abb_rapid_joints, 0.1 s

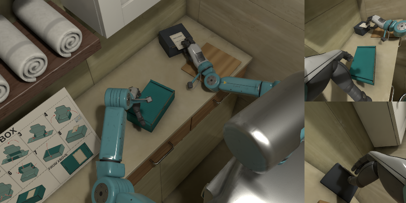R joints 28 35 -41 73 -75 -47 121, 637 -385 936, 83 -30 -48, 45 -17 88, 18, tips 16 30 124, 21 64 125, 4 63 125. L joints 64 13 -55 79 59 -77 23, 522 -10 990, -30 -13 -95, -81 57 18, 96, tips 15 24 116, 21 -117 117, 4 -119 118. Torso joints 362. Base. Camera 30 366 2010, 40 -35 -84, -71 -71 -4
T_ROB_R: MoveAbsJ [28.0,34.7,-40.7,72.7,-75.1,-47.3,120.5], vmax, fine, tool0;
T_ROB_R: g_MoveTo 18.5;
T_ROB_R: Set_thumb [15.6,30.0,124.0];
T_ROB_R: Set_index [21.0,63.8,125.2];
T_ROB_R: Set_middle [4.0,63.2,125.1];
T_ROB_L: MoveAbsJ [64.1,12.6,-55.1,79.1,58.7,-77.2,23.1], vmax, fine, tool0;
T_ROB_L: g_MoveTo 96.0;
T_ROB_L: Set_thumb [14.9,23.9,116.4];
T_ROB_L: Set_index [20.8,-117.3,117.3];
T_ROB_L: Set_middle [4.5,-118.8,118.1];
Set_torso [361.8];
Set_base [0.0,0.0,0.0];

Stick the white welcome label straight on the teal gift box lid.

T_ROB_R: MoveAbsJ [29.1,34.2,-40.9,70.9,-75.9,-46.8,121.4], vmax, fine, tool0;
T_ROB_R: g_MoveTo 13.7;
T_ROB_R: Set_thumb [15.2,34.7,122.8];
T_ROB_R: Set_index [21.0,60.4,124.2];
T_ROB_R: Set_middle [4.0,60.8,124.7];
T_ROB_L: Set_thumb [14.9,23.1,116.8];
T_ROB_L: Set_index [20.7,-117.4,117.2];
T_ROB_L: Set_middle [4.5,-119.3,117.9];
Set_base [0.0,-0.1,0.0];
